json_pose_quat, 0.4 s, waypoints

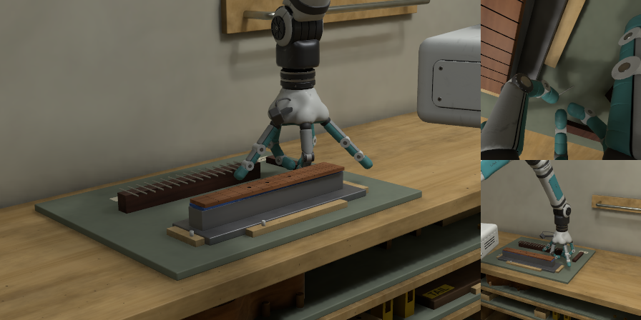R 571 -260 34, 0 0 -100, 72 -70 0, 20, tips 0 -18 133, 112 -36 130, 10 15 133, -10 14 133, -113 -37 129. Base. Camera -119 904 415, 55 -79 -26, -82 -57 -2
{"arm": {"position": [0.571, -0.260, 0.034], "rotation": [0.002, 0.922, 0.388, -0.002], "gripper": 0.020, "thumb": [0.000, -0.018, 0.133], "index": [0.112, -0.036, 0.130], "middle": [0.010, 0.015, 0.133], "ring": [-0.010, 0.014, 0.133], "little": [-0.113, -0.037, 0.129]}, "base": [0.000, 0.000, 0.000]}

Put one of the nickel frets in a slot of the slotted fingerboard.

{"arm": {"position": [0.571, -0.259, 0.015], "gripper": 0.012, "thumb": [0.000, -0.016, 0.133], "index": [0.113, -0.037, 0.129], "middle": [0.010, 0.013, 0.133], "ring": [-0.010, 0.012, 0.133], "little": [-0.113, -0.037, 0.128]}}
